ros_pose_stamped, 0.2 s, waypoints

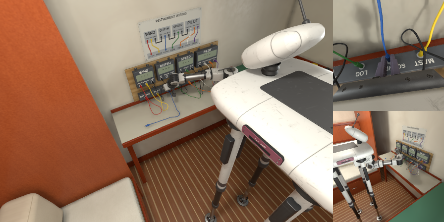R 870 115 872, 60 0 -80, -1 100 0, 11. Base. Camera -185 524 1705, 69 -24 -68, -42 -90 -11
pose: {position: {x: 0.8698, y: 0.1155, z: 0.8722}, orientation: {x: -0.003, y: 0.948, z: 0.001, w: 0.318}}
gripper: {position: 0.0113}
base: {forward: 0.0000, left: 0.0000, turn_left: 0.000}

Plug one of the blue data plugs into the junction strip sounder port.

pose: {position: {x: 0.8857, y: 0.1154, z: 0.8691}, orientation: {x: -0.003, y: 0.945, z: 0.002, w: 0.327}}
gripper: {position: 0.0005}
base: {forward: 0.0001, left: 0.0000, turn_left: 0.000}
